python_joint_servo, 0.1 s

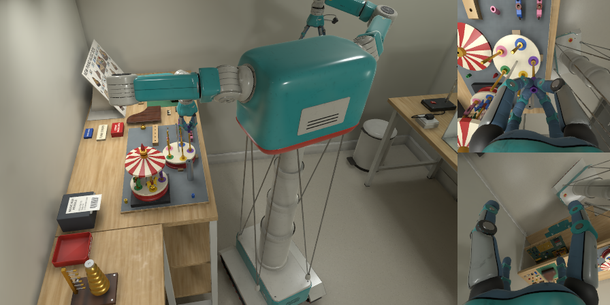R joints 69 75 -50 101 -83 102 132, 446 -371 381, 0 0 -100, 0 100 0, 126, tips 0 -73 123, 72 0 123, 0 72 123, -72 0 123. L joints 42 87 -64 140 -108 73 5, 271 339 187, 0 -1 -100, 50 -87 0, 7, tips 0 10 123, 10 0 123, 0 -11 123, -11 0 123. Torso joints 631. Base. Camera -811 673 1010, 68 -33 -65, -42 -91 2
right.servo_j([1.204, 1.315, -0.873, 1.759, -1.454, 1.787, 2.296])
right.gripper.move(0.126)
right.move_thumb(0.000, -0.073, 0.123)
right.move_index(0.072, 0.000, 0.123)
right.move_middle(0.000, 0.072, 0.123)
right.move_ring(-0.072, 0.000, 0.123)
left.servo_j([0.731, 1.511, -1.108, 2.442, -1.876, 1.280, 0.094])
left.gripper.move(0.007)
left.move_thumb(0.000, 0.010, 0.123)
left.move_index(0.010, 0.000, 0.123)
left.move_middle(0.000, -0.011, 0.123)
left.move_ring(-0.011, 0.000, 0.123)
torso.move(0.631)
base.move(0.000, 0.000, 0.000)

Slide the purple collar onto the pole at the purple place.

left.servo_j([0.736, 1.498, -1.113, 2.436, -1.879, 1.299, 0.100])
left.gripper.move(0.000)
left.move_thumb(0.000, 0.004, 0.120)
left.move_index(0.002, 0.000, 0.119)
left.move_middle(-0.002, -0.002, 0.118)
left.move_ring(-0.003, 0.000, 0.118)
